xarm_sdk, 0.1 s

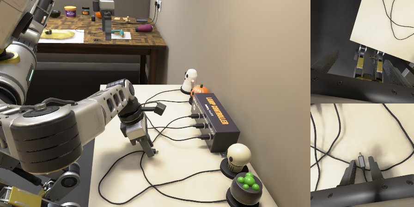R 443 -226 20, 41 -9 -91, -20 -98 1, 31. L 364 175 256, 0 0 -100, 0 -100 0, 110. Base. Camera 273 -756 519, 27 81 -52, 96 -27 7
right.set_servo_cartesian([442.6, -226.4, 20.1, 179.5, -25.0, -11.1])
right.set_gripper_position(239)
left.set_servo_cartesian([363.6, 175.2, 256.2, 180.0, -0.1, 0.0])
left.set_gripper_position(850)
base.move(0.0, 0.0, 0.0)

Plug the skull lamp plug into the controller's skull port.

right.set_servo_cartesian([441.7, -226.9, 20.1, 179.6, -25.0, -11.1])
right.set_gripper_position(0)
left.set_servo_cartesian([363.7, 175.2, 256.1, 180.0, -0.1, 0.0])
base.move(0.2, 0.0, 0.0)
